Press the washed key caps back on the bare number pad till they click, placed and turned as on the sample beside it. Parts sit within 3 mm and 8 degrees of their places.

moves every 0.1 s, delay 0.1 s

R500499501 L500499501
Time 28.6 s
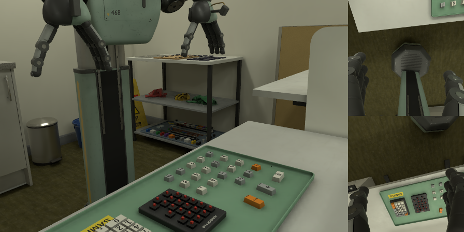C515 R443513412499600501577500564126t500425645i523574647m500574647r477574647e377412432 L521509490500600501422500437126t500576645i523426647m500426647r477426647e565412546

B501500505
B504500519
B508500536
B512501551
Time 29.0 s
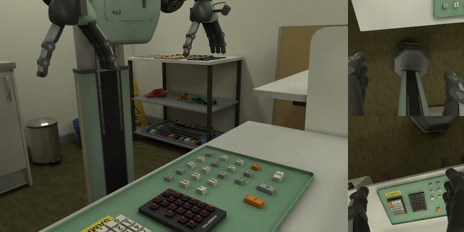C515 R451513411500600501573500568126t500425645i523574647m500574647r477574647e385412427 L525509494500600501426501433126t500576645i523426647m500426647r477426647e566412551

B514501560
R501499502 L501500502 B515501564
B514501560
B511501551
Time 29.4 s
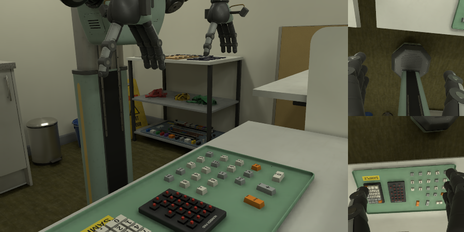C515 R482513411499600501559500581126t500425645i523574647m500574647r477574647e413412415 L540510506499600501440500420126t500576645i523426647m500426647r477426647e568412570

B508500537
B504500519
hold
hold
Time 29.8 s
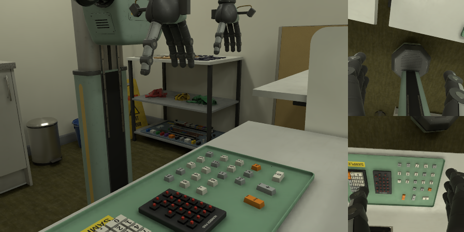C515 R493513413499600500553500585126t500425645i523574647m500574647r477574647e424412412 L544509512499600501446500416126t500576645i523426647m500426647r477426647e568412578

hold
hold
hold
hold
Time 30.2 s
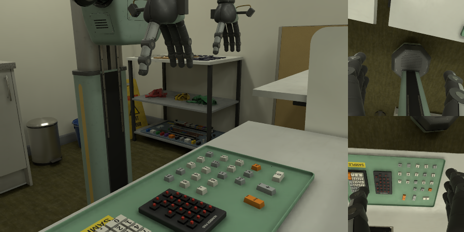C515 R493513413499600500553500585126t500425645i523574647m500574647r477574647e424412412 L544509511499600501446500416126t500576645i523426647m500426647r477426647e568412577

Ri500506498r500506498
Ri500516492r500516492
Ri500516492r500516492
Ri500522486r500522486
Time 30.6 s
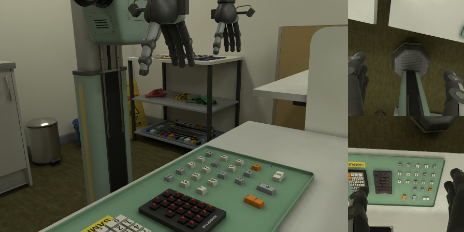C515 R493513413499600500553500585126t500425645i523583643m500574647r477583643e424412412 L544509511499600501446500416126t500576645i523426647m500426647r477426647e568412577

Ri500516488r500516488
Ri500509493r500509493
Ri500504496r500504496
hold
R500499500t500502500m500498500
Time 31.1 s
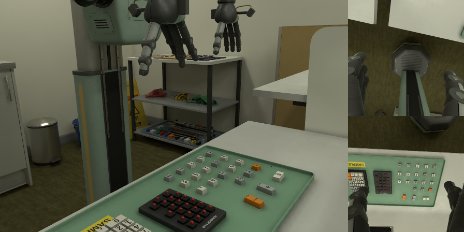C515 R493513413499600500553500585126t500424645i523599632m500574647r477599632e424412412 L544509511499600501446500416126t500576645i523426647m500426647r477426647e568412577

R503501494t500506500m500495500
R505502489t500509500m500492500
R506503487t500510500m500490500
R506503487t500510500m500490500
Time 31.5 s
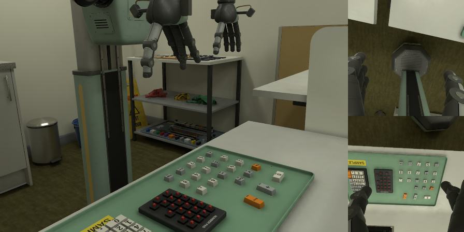C515 R495514409499600501553500585114t500433645i523598633m500565647r477598633e426412412 L544509511499600501446500416126t500576645i523426647m500426647r477426647e568412577

R504501493t500508500m500490500
R501499499t500507499m500489499
Rt500506499m500489499
Rt500506500m500489500
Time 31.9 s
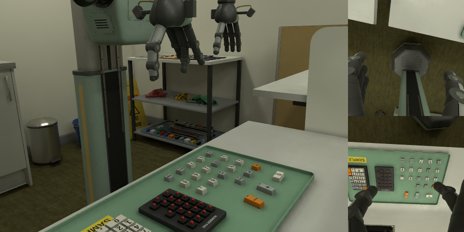C515 R496514406499600501553500585094t500441645i523598633m500553647r477598633e428413411 L544509511499600501446500416126t500576645i523426647m500426647r477426647e568412577

Rt500507500m500490497
Rt500508500m500489492
R499499502t500509500m500489488
R499498503t500509497m500490487
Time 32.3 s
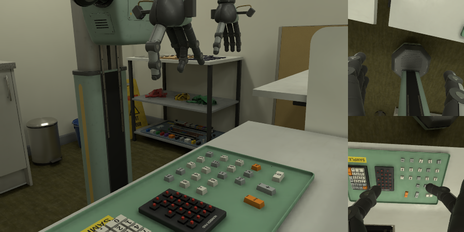C515 R496514406499600501553500585073t500448645i523598633m500539641r477598633e428413411 L544509511499600501446500416126t500576645i523426647m500426647r477426647e568412577

Rt500509494m500490492
Rt500509491m500490496
Rt500509489m500490499
Rt500509488m500494499
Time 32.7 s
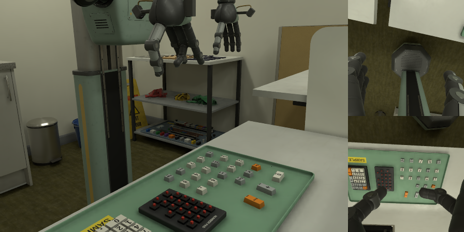C515 R496514407499600500553500585049t500460639i523598633m500526631r477598633e427412412 L544509511499600501446500416126t500576645i523426647m500426647r477426647e568412577

Rt500509492m500495500
R499499501t500508496m500496500
R498499500500501500500t500507499m500497500
R497498497500502500500t500506501
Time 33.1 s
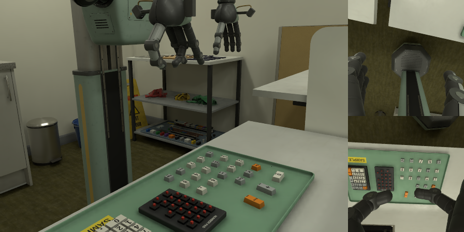C515 R496514407499600501554500584032t500471628i523598633m500520631r477598633e427412412 L544509511499600501446500416126t500576645i523426647m500426647r477426647e568412577

R495496495500503499500t500507501
R493495493500504499500
R491495491500505499500t500504500e492498502
R489495489500505499500t500501499i500504497m500496499r500504497e490498502
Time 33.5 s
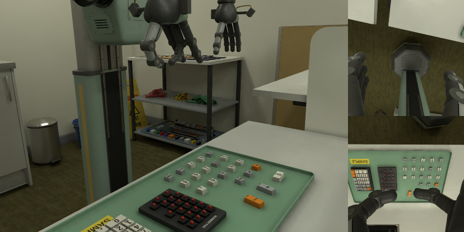C515 R493513403500600501559499581024t500478629i523598633m500519631r477598633e423413412 L544509511499600501446500416126t500576645i523426647m500426647r477426647e568412577

R488494488500506498500t500499500i500504496m500500499r500504496e488500501
R486494486500508498500t500501500m500501500e485501501
R484494485501509498500e484502502
R483494485501510498500e482503502
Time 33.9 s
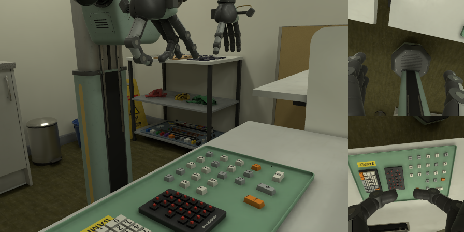C515 R487511397504600502567496574023t500478629i523602630m500519630r477602630e415413412 L544509511499600501446500416126t500576645i523426647m500426647r477426647e568412577

R482494486501510498500e481504502
R480496486502510497500e480506501
R479497486503511497500e479508501
R479499487504511497500e479510501
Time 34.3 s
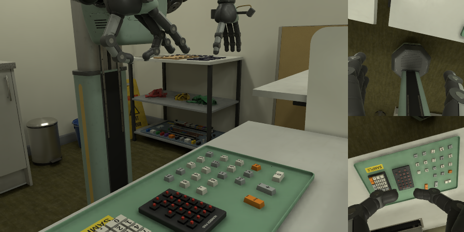C515 R479509390508600504578491562023t500479629i523602629m500519630r477602629e405416413 L544509511499600501446500416126t500576645i523426647m500426647r477426647e568412577

R479502490505511496500e479512502
R480503492505511496500e479513502
R481505493506511496500e480516501
R483507496507511496500e481519500
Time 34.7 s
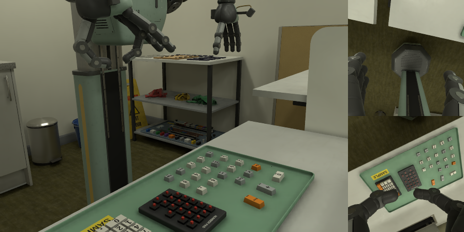C515 R472510386515598509585482549023t500479629i523602629m500519630r477602629e397421414 L544509511499600501446500416126t500576645i523426647m500426647r477426647e568412578

R485510498508510495500e482522499
R488513500508509495500e484523499
R492515503509509495500e487525498
R496516507510508495500e489528497
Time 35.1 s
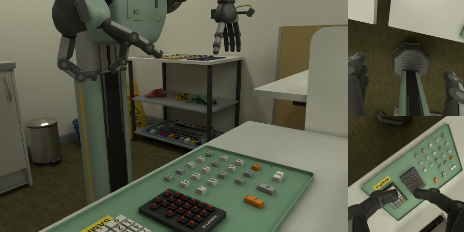C515 R466517386526594520590468530023t500479629i523602629m500519630r477602629e387433414 L544509511499600501446500416126t500576645i523426647m500426647r477426647e568412578

R500516508510506495500e492528496
R503517510510505495500e496531495
R507517513510504496500e500530494
R512517515511503496500e504532492
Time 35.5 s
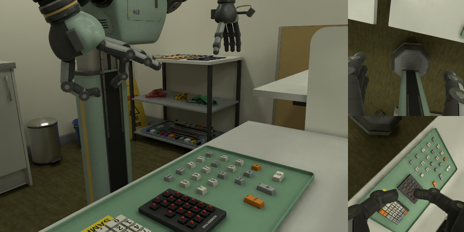C515 R468524390535588532589458517023t500479629i523602629m500519630r477602629e385445413 L544509511499600501446500416126t500576645i523426647m500426647r477426647e568412578

R516516516511501496500e509531491
R520514517510500497500e513528490
R521513519509499498500
R523509518509498498500
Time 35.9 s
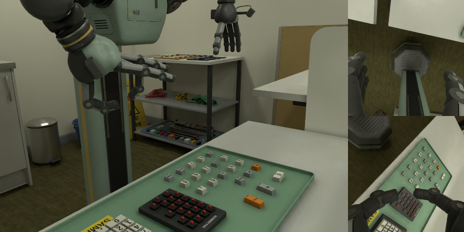C515 R476531397539580545587452510023t500479629i523602629m500519630r477602629e389457409 L544509511499600501446500416126t500576645i523426647m500426647r477426647e568413578

R524507519508497498500e521522490
R525505519507497499500e522512489
R526503517506496499500e525507490
R528501518505495500500e529507490
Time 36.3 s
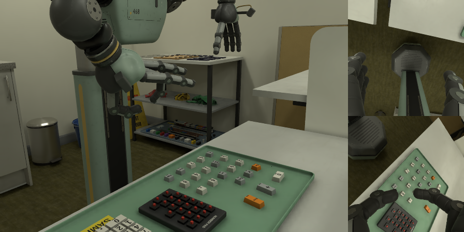C515 R485533403539575554586449508023t500479629i523602629m500519630r477602629e395463406 L544510511499600501446500416126t500576645i523426647m500426647r477426647e568412577

R528499516503494501500e532504490
R524499514501493502500e532502492
R521498510499493502500e531497492
R518498507496493502500e529494492
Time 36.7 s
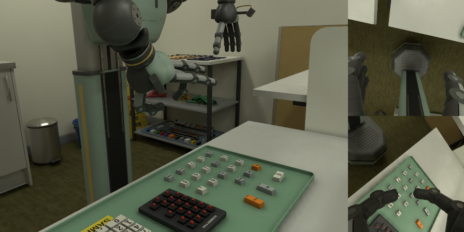C515 R498534409531573561586451516023t500479629i523602629m500519630r477602629e411464401 L544509511499600501446500416126t500576645i523426647m500426647r477426647e568412578

R517498504493492502500e529489493
R516498500491491501500e528487496
R514498496489490501500e528485496
R511498493487490502500e526483497
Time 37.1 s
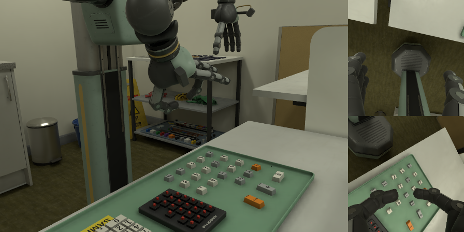C515 R505533408521581554583456533023t500479629i523602629m500519630r477602629e422459399 L544509511500600501446500416126t500576645i523426647m500426647r477426647e568412577

R509497489486490502500e524482498
R507496486486490501500e521483500
R506494484486490501500e519479501
R504492483485491502500e517480502
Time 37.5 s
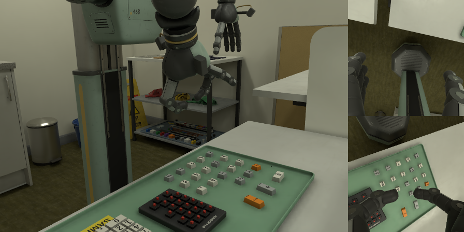C515 R508533401512591539578467553023t500479629i523602629m500519630r477602629e431451399 L544509511499600501446500416126t500576645i523426647m500426647r477426647e568412577

R504490482485492502500e516480503
R502490482487492502500e516480504
R501489481488493502500e513482504
R500488481488494502500e511483504
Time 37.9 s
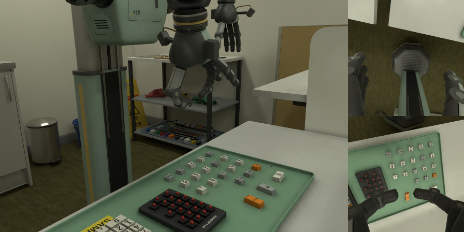C515 R509529392506598521571481568023t500479629i523602629m500519630r477602629e436442400 L544509511499600501446500416126t500576645i523426647m500426647r477426647e568412578

R500487483489495502500e510484504
R500487485490495502500e509486504
R499488487492496502500e508488504
R498490489493497501500e506489504
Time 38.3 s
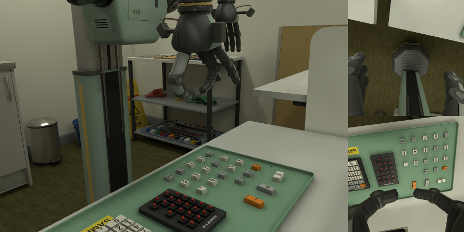C515 R508524385502600509567492574023t500479629i523602629m500519630r477602629e438437401 L544509511499600501446500416126t500576645i523426647m500426647r477426647e568412577

R499491491494498501500
R499493494495498501500
R499495496
R499497499
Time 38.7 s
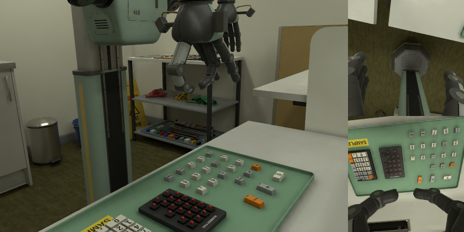C515 R508521381500600501564499577023t500479629i523602629m500519630r477602629e439433403 L544509511499600501446500416126t500576645i523426647m500426647r477426647e568412578

R499498500499500500500
hold
hold
R497500511
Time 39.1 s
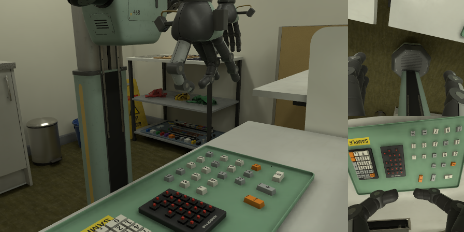C515 R508521380500600500564500577023t500479629i523602629m500519630r477602629e439433403 L544509511499600501446500416126t500576645i523426647m500426647r477426647e568412578

R494503520
R492514526501501500500
R491525528
R492537524501501500500e497513496
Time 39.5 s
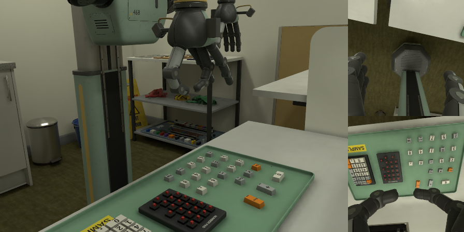C515 R505527390500600501565499576023t500479629i523602629m500519630r477602629e435436401 L544509512499600501446500416126t500576645i523426647m500426647r477426647e568412578

R495543518
R496547513
R497547509
R498547506e509526497
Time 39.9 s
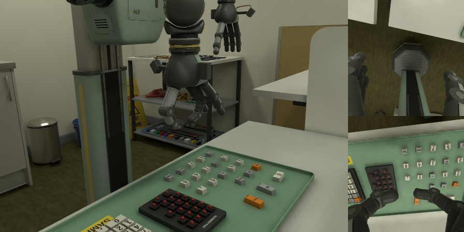C515 R503548396500600501565499576023t500479629i523602629m500519630r477602629e436444400 L544509511499600501446500416126t500576645i523426647m500426647r477426647e568412577

R498547504500501499500e510527498
R499545503e511525499
R499541502e508527499
R499531502e506523500
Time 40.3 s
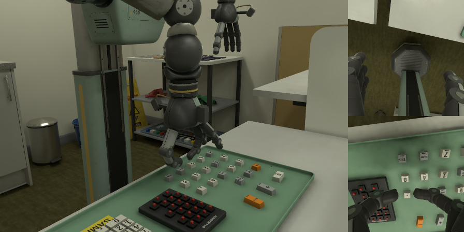C515 R503568397500600502566498575023t500479629i523602629m500519630r477602629e440456399 L544509511500600501446500416126t500576645i523426647m500426647r477426647e568412577

R499522501
R500510501
hold
R500499501
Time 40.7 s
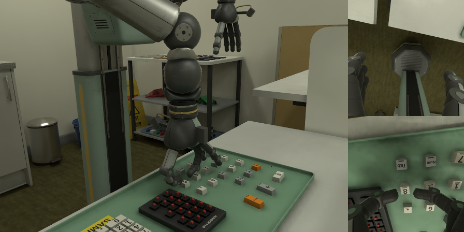C515 R503574397501600502566498575023t500479629i523602629m500519630r477602629e441460399 L544509511499600501446500416126t500576645i523426647m500426647r477426647e568412578

hold
Rt500502499m500499500
R500502500499499500500t500505499m500495500
R500504499t500505500
R500503499t500504500m500495500
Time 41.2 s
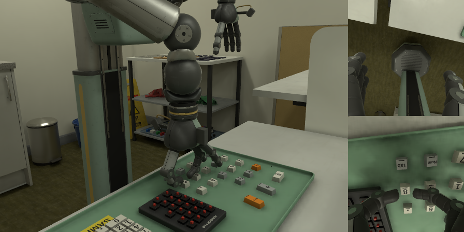C515 R503575396501600501565499576016t500482629i523602629m500516630r477602629e442460399 L544509511499600501446500416126t500576645i523426647m500426647r477426647e568412577

Rt500503500m500495500
Rt500503500
Rt500503500m500498500
Rt500500499i500499501m500497499r500499501
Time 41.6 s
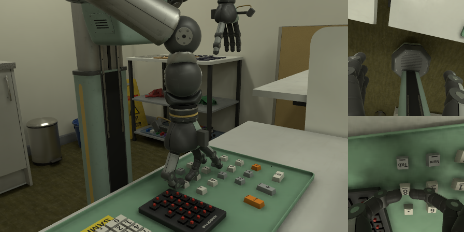C515 R503576396501600501565499576010t500485630i523602629m500512631r477602629e442460399 L544509511499600501446500416126t500576645i523426647m500426647r477426647e568412577

Rt500502498i500496503m500495497r500496503
Ri500494505r500494505
R500498501t500503498i500494505m500494497r500494505
R500489501i500494505r500494505
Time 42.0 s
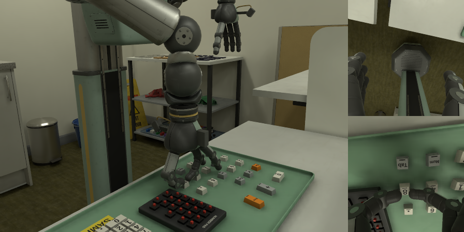C515 R503576396501600501565499576010t500484629i523598632m500512630r477598632e442460399 L544509511499600501446500416126t500576645i523426647m500426647r477426647e568412577

R500480498i500493505r500493505
R499478483500499500500i500493504m500495498r500493504
R499480467i500493504r500493504
R500488457501499500500i500494504r500494504
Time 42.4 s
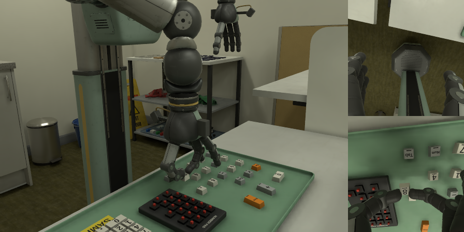C515 R503567389501600501565499576010t500484629i523589639m500512631r477589639e440457399 L544509512499600501446500416126t500576645i523426647m500426647r477426647e568412577

R501496454501499499500
R500501461i500496503r500496503
R499502472500499500500i500496502r500496502
R500500487
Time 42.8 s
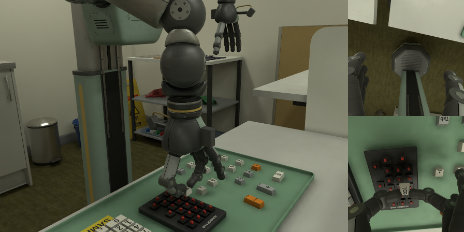C515 R503567371502600503564497577010t500484629i523584642m500512631r477584642e444458400 L544509511499600501446500416126t500576645i523426647m500426647r477426647e568412577

R500499497
hold
hold
R500501502
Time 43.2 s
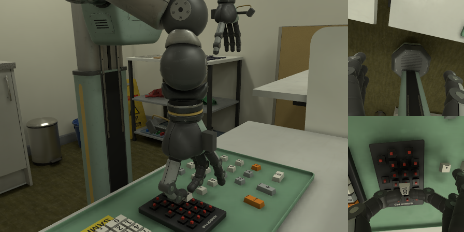C515 R503567370502600502563497577010t500484629i523582643m500512631r477582643e445458400 L544509511499600501446500416126t500576645i523426647m500426647r477426647e568412578

R501504502e507501501
R501505502e507502501
R501505502e506504501
R500504502e505504501
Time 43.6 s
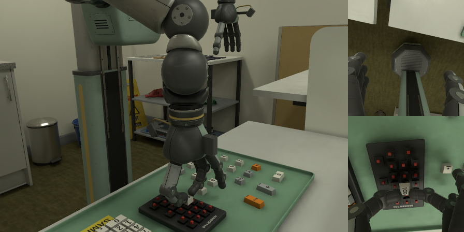C515 R504570371501600502563497577010t500484629i523582643m500512631r477582643e446459400 L544510511499600501446500416126t500576645i523426647m500426647r477426647e568413578

R499502501e504502501
R499501501
hold
hold
